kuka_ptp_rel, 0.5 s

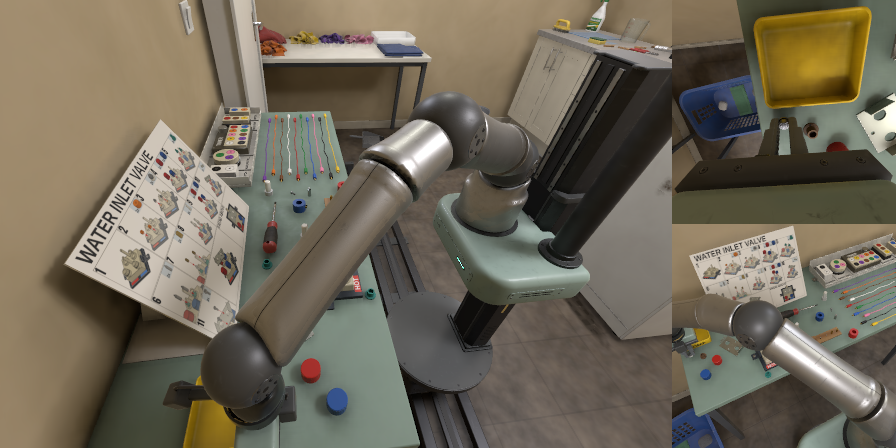R joints -34 58 6 60 -6 63 41, 581 411 847, 0 0 -100, -1 -100 0, 12. Torso joints 481. Base. Camera 515 555 1379, -11 -73 -67, -99 13 3

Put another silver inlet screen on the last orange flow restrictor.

PTP_REL {A1 4.67, A2 -15.73, A3 0.28, A4 20.75, A5 0.73, A6 -5.00, A7 -3.20}
GRIP(8.7)
